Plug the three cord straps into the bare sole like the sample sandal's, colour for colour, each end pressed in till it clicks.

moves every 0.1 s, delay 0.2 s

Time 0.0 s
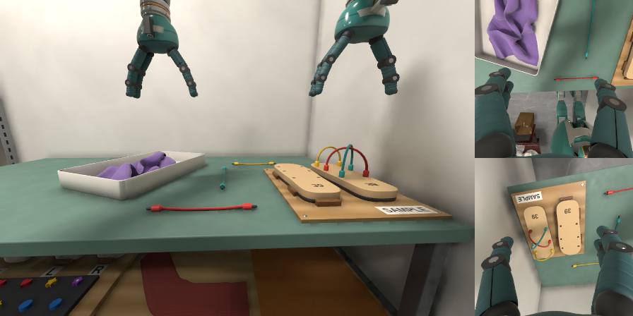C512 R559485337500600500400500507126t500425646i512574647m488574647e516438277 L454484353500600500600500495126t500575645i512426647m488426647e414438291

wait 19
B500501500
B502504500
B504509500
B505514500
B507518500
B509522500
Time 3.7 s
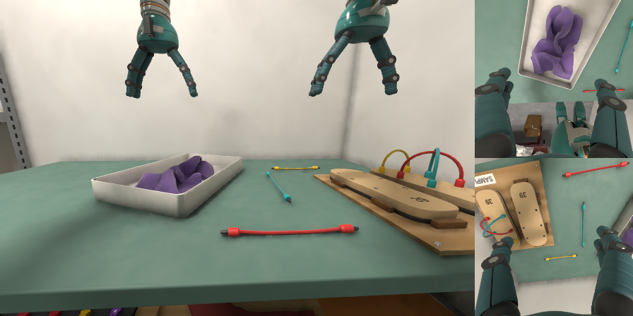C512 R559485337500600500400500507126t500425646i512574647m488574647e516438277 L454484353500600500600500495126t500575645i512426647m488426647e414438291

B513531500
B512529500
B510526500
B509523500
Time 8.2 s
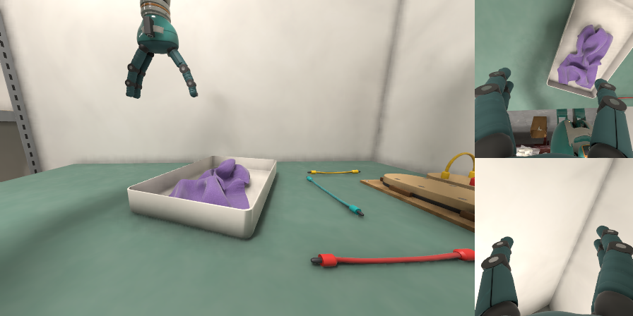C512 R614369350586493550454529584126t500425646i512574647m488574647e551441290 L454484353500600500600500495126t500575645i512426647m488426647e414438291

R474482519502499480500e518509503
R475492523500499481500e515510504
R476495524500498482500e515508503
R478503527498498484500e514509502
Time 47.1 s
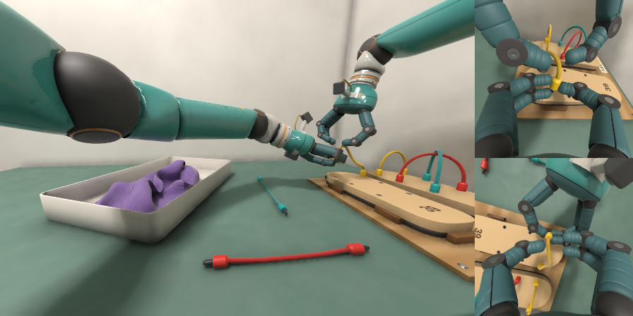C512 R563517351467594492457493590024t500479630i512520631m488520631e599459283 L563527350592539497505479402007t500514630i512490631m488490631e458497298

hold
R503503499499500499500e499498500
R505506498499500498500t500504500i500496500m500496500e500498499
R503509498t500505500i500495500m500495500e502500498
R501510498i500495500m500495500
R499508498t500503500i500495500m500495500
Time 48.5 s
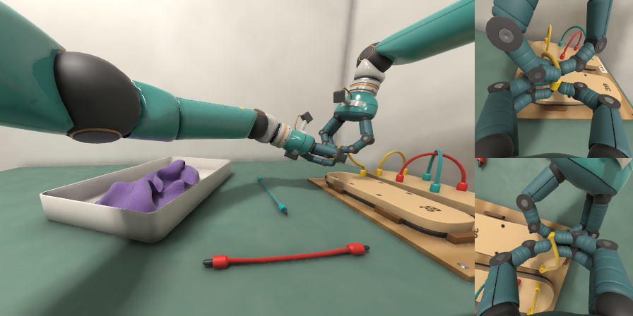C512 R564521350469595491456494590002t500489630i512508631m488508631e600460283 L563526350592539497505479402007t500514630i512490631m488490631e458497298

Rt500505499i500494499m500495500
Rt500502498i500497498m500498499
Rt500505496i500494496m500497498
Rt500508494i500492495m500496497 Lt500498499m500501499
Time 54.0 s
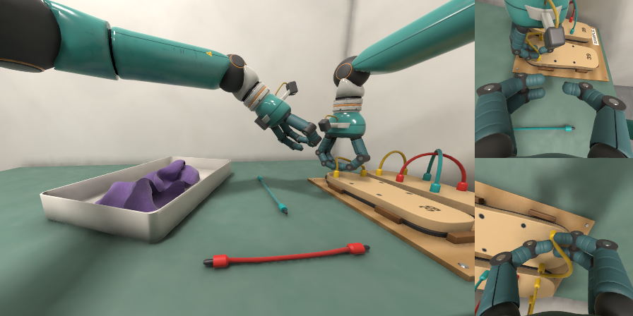C512 R567533351500600500455501589005t500487629i512511630m488509630e596458285 L538516340571570497511485402024t500521630i512480631m488480631e433472303

R500461498500501500500i500501500 L466500464500495525500
R500460496500503500500 L465500463499494522500
R502462493500507500500t500501500e503480492 L465501463498494519500
R505465489499510500500e505479490 L466500464498494516500
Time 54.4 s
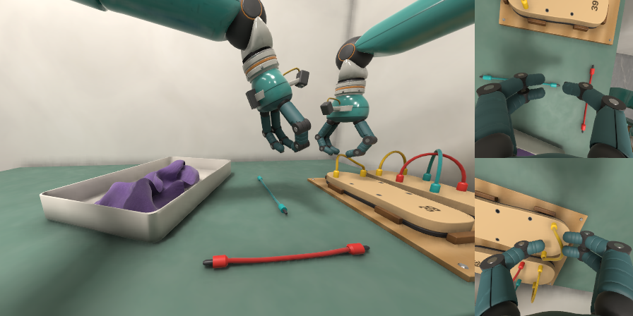C512 R567522351500600500456500590024t500478630i512520631m488519631e597453283 L523516325537593501521493403024t500521630i512480631m488480631e433451300

R506470485499513500500 L466501464498494514500
R506474482500516500500 L466505464498494512500
R506475482500517500500 L468514467499494510500
R506476482500516500500 L471525470499494509500e493498498
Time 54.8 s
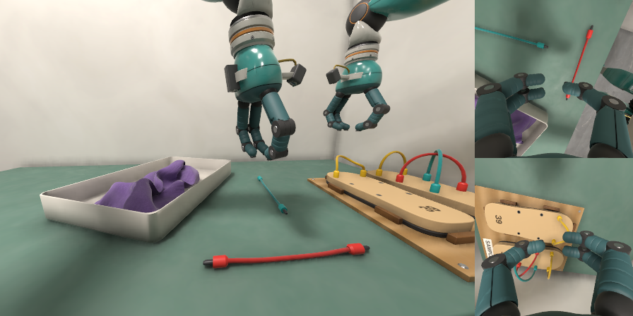C512 R569506346500600500469501595024t500479630i512520631m488520631e599445279 L507516309513599501532497405024t500521630i512480631m488480631e429441296

R506476482500516500500 L477536476498496505500e498507502
R507477483500516500500 L483541483499497502500
R505483487499512500500 L488535488
R503489491499508500500 L493523493500499500500
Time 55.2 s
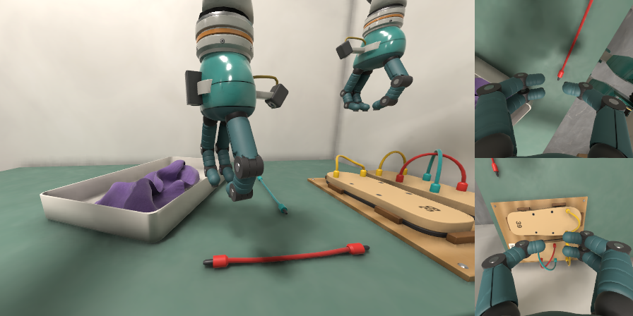C512 R571495338500600501493499600024t500479630i512520631m488520631e605439272 L495526296501600500539500408024t500521630i512480631m488480631e425440295

R501494496 L497511497
R501498499500501500500
L500501500
R500501500
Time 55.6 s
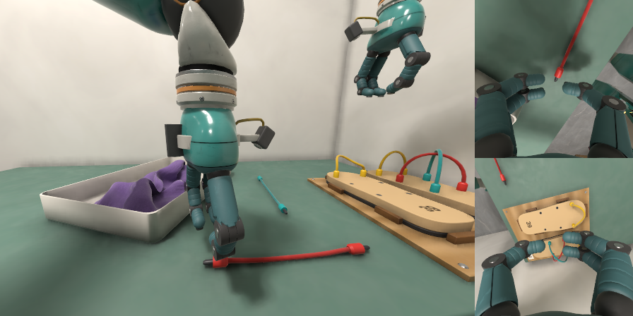C512 R573490334500600500507500600024t500479630i512520631m488520631e607437268 L491537293500600500541500409024t500521630i512480631m488480631e425445297

hold
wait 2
Re497494499
Re494487497
Re493485496
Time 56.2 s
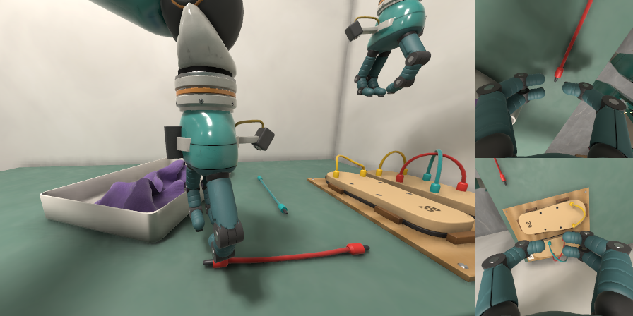C512 R573490334500600500507500600024t500479630i512520631m488520631e607437268 L491537293500600500541500409024t500521630i512480631m488480631e425445297

Re492484496
Re491484496
Re490484496
Re489485497
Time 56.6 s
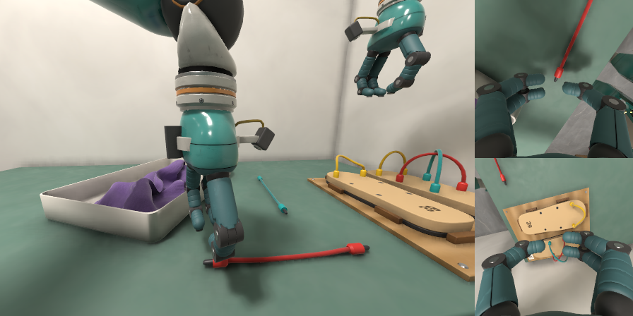C512 R573490334500600500507500600024t500479630i512520631m488520631e604431267 L491537293500600500541500409024t500521630i512480631m488480631e425445297

Re488485497
Re490487497
hold
hold
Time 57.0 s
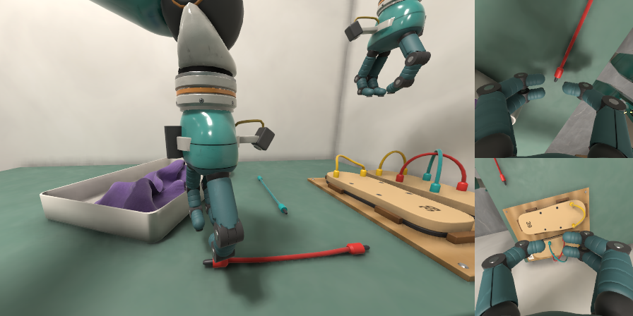C512 R573490334500600500507500600024t500479630i512520631m488520631e600424265 L491537293500600500541500409024t500521630i512480631m488480631e425445297

hold
R500500501
hold
R500500500 L501502499
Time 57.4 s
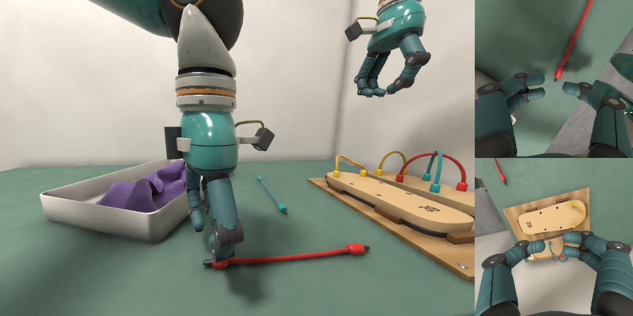C512 R573490334500600500507500600024t500479630i512520631m488520631e598422265 L491537293500600500541500409024t500521630i512480631m488480631e425445297

L502510497
L502517496
L502520496
L501519498
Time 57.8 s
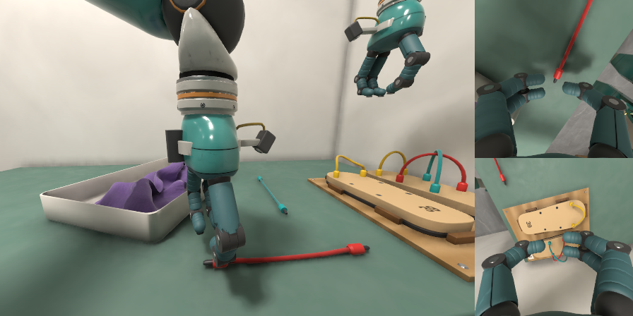C512 R573490334500600500507500600024t500479630i512520631m488520631e598422265 L492539292500600500541500409024t500521630i512480631m488480631e426446297

L500514499
L500508500e504502501
hold
hold
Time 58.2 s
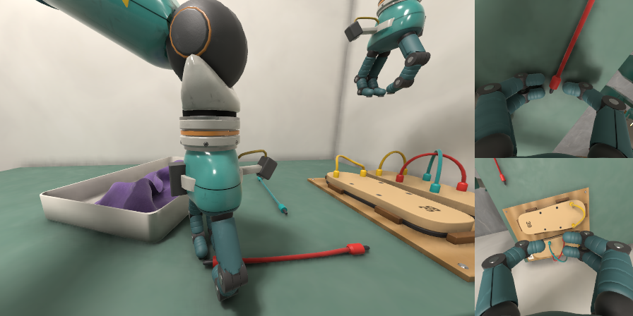C512 R573490334500600500507500600024t500479630i512520631m488520631e598422265 L492546291500600500541500409024t500521630i512480631m488480631e428451299

Lt500501500
hold
Lt500501501
Li500500501m500500501
hold
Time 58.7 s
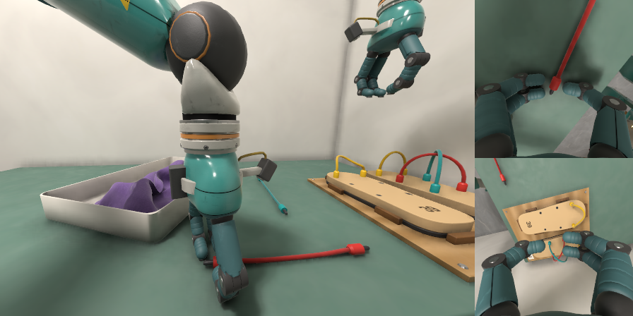C512 R573490334500600500507500600024t500479630i512520631m488520631e598422265 L492547291500600500541500409023t500521629i512480630m488480630e428450299

hold
L500503499t500496501i500505501m500504501
L500504499
Lm500505500
Lt500497500i500505500m500505500
Lt500497500i500505500m500505500
hold
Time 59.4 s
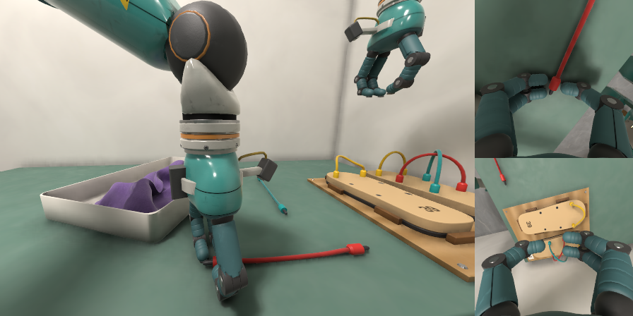C512 R573490334500600500507500600024t500479630i512520631m488520631e598422265 L492547291500600500541500409017t500518629i512484630m488484630e428450299

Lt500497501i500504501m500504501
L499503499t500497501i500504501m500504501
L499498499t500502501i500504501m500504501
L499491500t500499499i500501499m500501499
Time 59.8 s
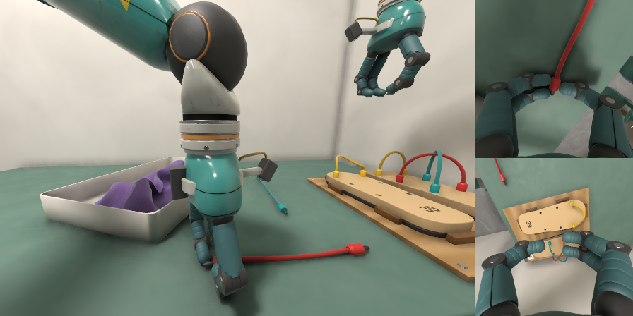C512 R573490334500600500507500600024t500479630i512520631m488520631e598422265 L492547291501600500541500409010t500515629i512488630m488488630e428450299

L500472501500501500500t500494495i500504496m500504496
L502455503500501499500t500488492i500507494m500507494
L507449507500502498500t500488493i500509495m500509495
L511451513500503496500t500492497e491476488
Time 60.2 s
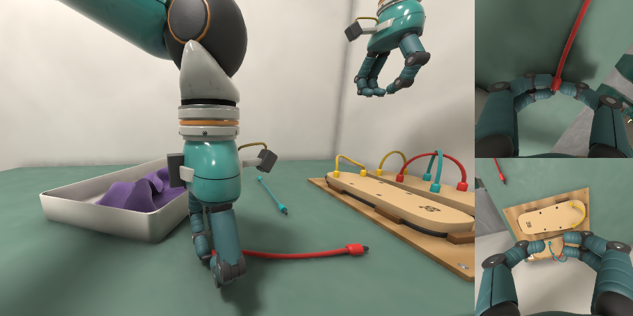C512 R573490334500600500507500600024t500479630i512520631m488520631e598422265 L492541291500600500541500409007t500515629i512491630m488490630e427447298

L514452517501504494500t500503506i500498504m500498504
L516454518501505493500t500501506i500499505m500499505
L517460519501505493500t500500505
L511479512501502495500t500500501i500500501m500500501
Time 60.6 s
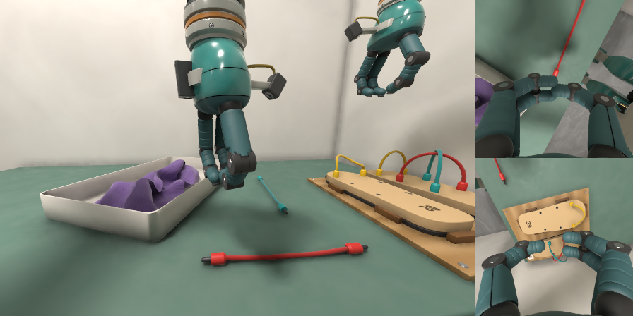C512 R573490334500600500507500600024t500479630i512520631m488520631e598422265 L496519296506600501537498407000t500506625i512497627m488496627e422437293

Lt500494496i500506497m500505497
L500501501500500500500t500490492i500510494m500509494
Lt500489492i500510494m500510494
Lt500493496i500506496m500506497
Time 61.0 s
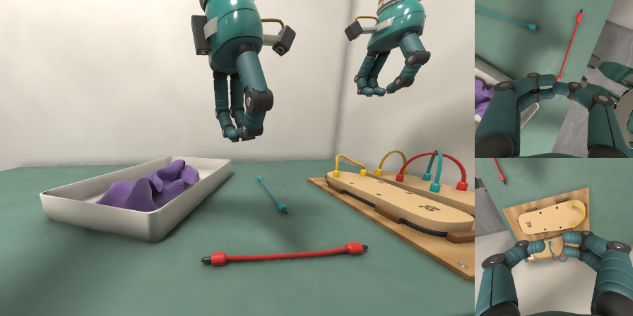C512 R573490334500600500507500600024t500479630i512520631m488520631e598422265 L501509301514599502533497406000t500506629i512496630m488496630e421435292

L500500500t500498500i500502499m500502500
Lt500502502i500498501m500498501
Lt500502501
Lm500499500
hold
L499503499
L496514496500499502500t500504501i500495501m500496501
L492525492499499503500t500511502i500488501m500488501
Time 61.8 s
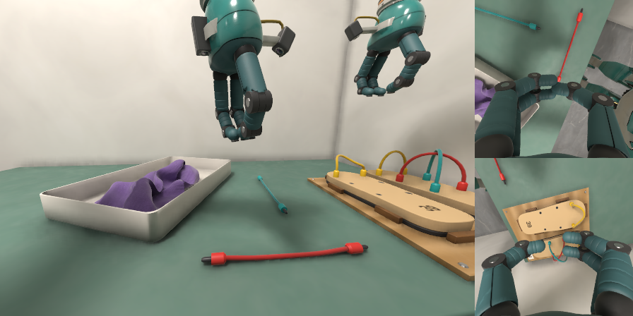C512 R573490334500600500507500600024t500479630i512520631m488520631e598422265 L501509301513599502533497406000t500505628i512496630m488496630e421435292

L490530490499498504500t500515502i500485500m500485500
L489530491500498504500i500488500m500487500
L490530491500499504500t500507500e505506504
L490530490499499504500e505508505
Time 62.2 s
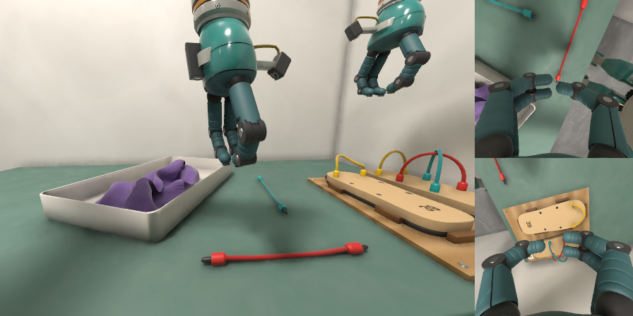C512 R573490334500600500507500600024t500479630i512520631m488520631e598422265 L498518298509600501535498406009t500514630i512487631m488488630e422438294

L491529490499498504500i500498500e505511507
L491528491500498503500i500499500e505511505
L493523493500499503500
L495513496500499502500
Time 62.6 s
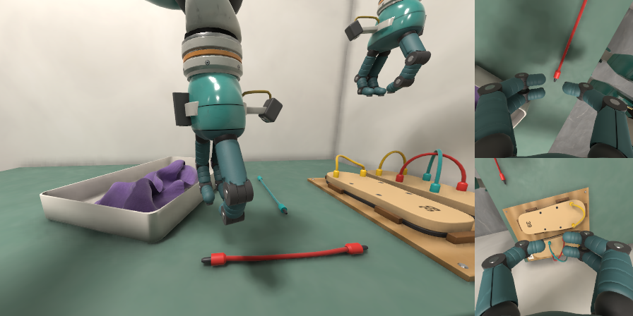C512 R573490334500600500507500600024t500479630i512520631m488520631e598422265 L494530294503600500537499407024t500521630i512481631m488480631e424442296

L497506498
L499502499
hold
hold
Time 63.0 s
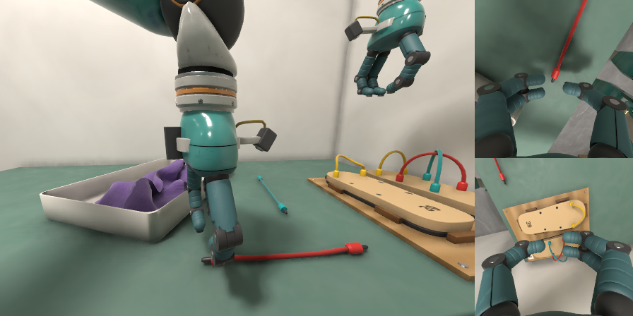C512 R573490334500600500507500600024t500479630i512520631m488520631e598422265 L491537292500600500538500408024t500521630i512480631m488480631e425445297

hold
L500508500
L500517499500499500500
L500520499499498500500
L500519499
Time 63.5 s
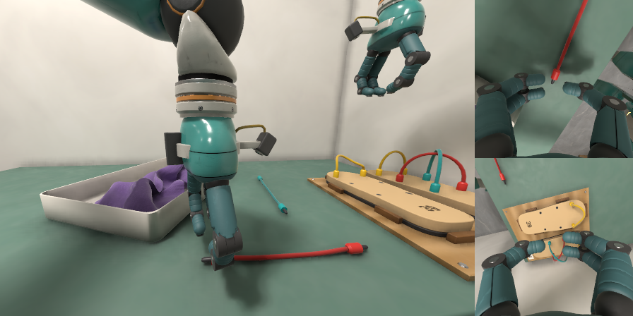C512 R573490334500600500507500600024t500479630i512520631m488520631e598422265 L491540292500600500538500408024t500521630i512480631m488480631e425446297

L500514500
L500509500
hold
hold
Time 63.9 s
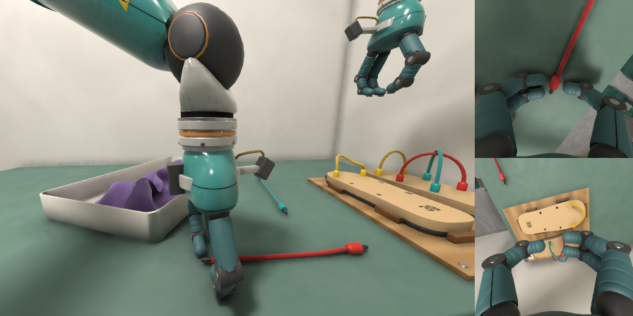C512 R573490334500600500507500600024t500479630i512520631m488520631e598422265 L491546292500600499540499408024t500521629i512480630m488480630e427451299

hold
Lm500500501
hold
Li500499501
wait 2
L500504500t500495501i500504501m500504501
hold
L500505500i500504501m500504501
Lt500497500i500504500m500504500
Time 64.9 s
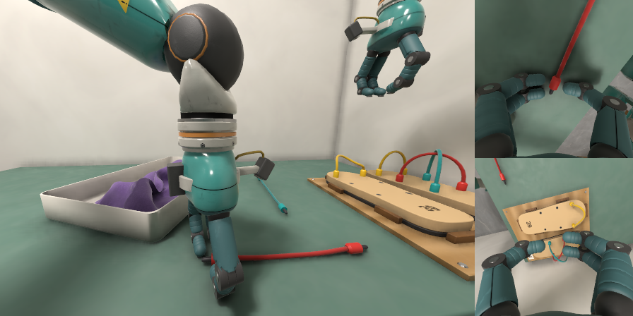C512 R573490334500600500507500600024t500479630i512520631m488520631e598422265 L491546292500600500540500408023t500521629i512481630m488480630e427451299

Li500504501m500504501
Lt500498501i500504501m500504501
Lt500497501i500504501m500504501
Li500504501m500504501
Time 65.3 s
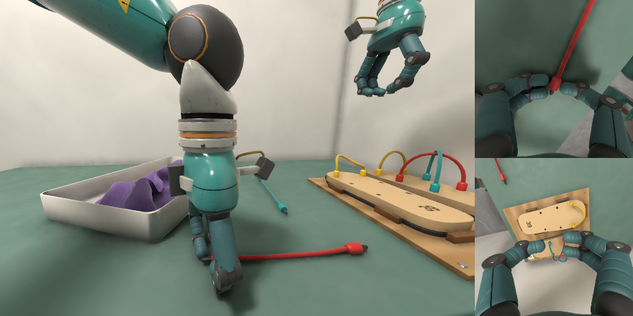C512 R573490334500600500507500600024t500479630i512520631m488520631e598422265 L491546292500600500540500408014t500516629i512485630m488485630e427451299

Lt500497501i500504501m500504501
L499504499t500501501i500500501m500499501
L499501499t500497498i500503499m500502499
L499497499t500492495i500506496m500506496
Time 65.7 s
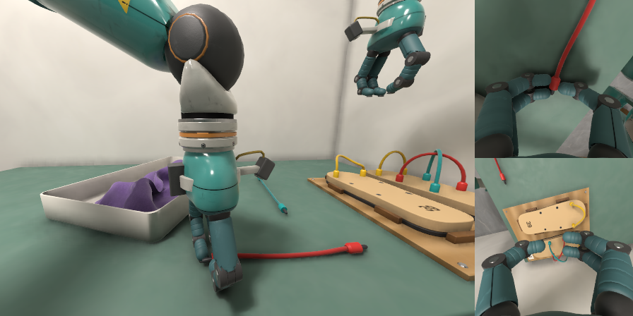C512 R573490334500600500507500600024t500479630i512520631m488520631e598422265 L491546292500600500540500408009t500514629i512489630m488488630e427451299

L499490499t500489493i500509495m500509495
L500482500e498485495
L500478500t500490494i500510495m500509496
L500476500
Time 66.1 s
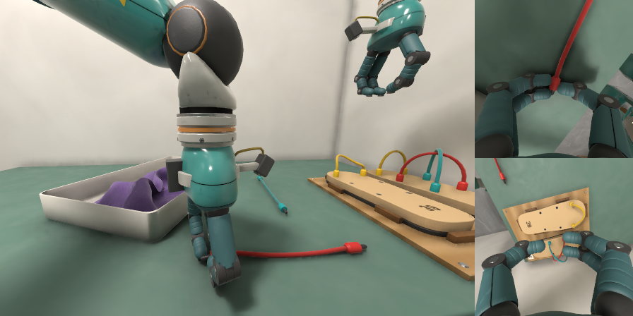C512 R573490334500600500507500600024t500479630i512520631m488520631e598422265 L491544292500600499540499408006t500513628i512489630m488489629e426450299

L500479500
L500483500
L500491500
hold
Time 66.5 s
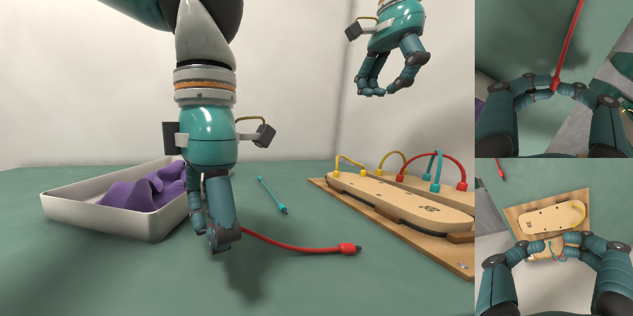C512 R573490334500600500507500600024t500479630i512520631m488520631e598422265 L491535292501600500540499408005t500512628i512490630m488490629e424444296

hold
L500500500
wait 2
L506481507501502498500
L513462515501503495500
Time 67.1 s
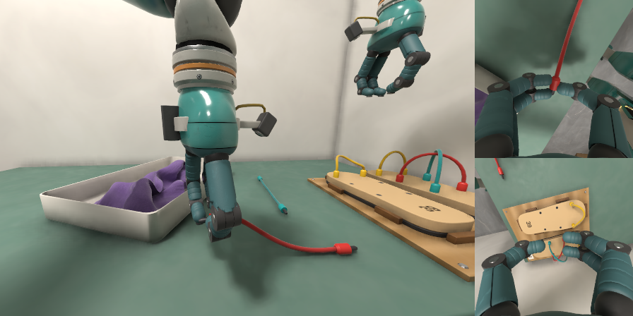C512 R573490334500600500507500600024t500479630i512520631m488520631e598422265 L491533292500600499540499408005t500512628i512490630m488490629e424442296

L516453518501504494500
L517455518501504493500e495486492
L520458522501505491500e496490494
L523463526501506488500e497496497
